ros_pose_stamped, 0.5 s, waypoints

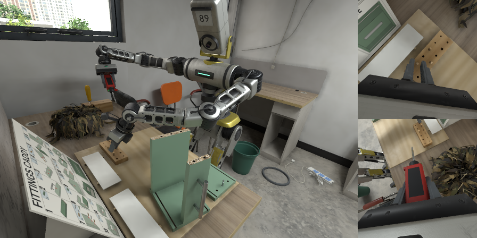R 402 -444 243, 15 53 -84, 96 -29 -1, 42. L 583 -97 74, 22 -43 -88, -90 -44 -1, 17. Base. Camera 869 530 533, -67 -60 -43, -69 72 6
right_pose: {position: {x: 0.4024, y: -0.4442, z: 0.2431}, orientation: {x: -0.770, y: -0.569, z: -0.227, w: 0.175}}
right_gripper: {position: 0.0419}
left_pose: {position: {x: 0.5826, y: -0.0966, z: 0.0741}, orientation: {x: 0.821, y: -0.514, z: 0.212, w: 0.126}}
left_gripper: {position: 0.0170}
base: {forward: 0.0000, left: 0.0000, turn_left: 0.000}

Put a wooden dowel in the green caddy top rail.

right_pose: {position: {x: 0.4027, y: -0.4436, z: 0.2444}, orientation: {x: -0.770, y: -0.569, z: -0.228, w: 0.176}}
right_gripper: {position: 0.0319}
left_pose: {position: {x: 0.5805, y: -0.0975, z: 0.0499}, orientation: {x: 0.821, y: -0.514, z: 0.211, w: 0.126}}
base: {forward: 0.0001, left: 0.0000, turn_left: -0.001}
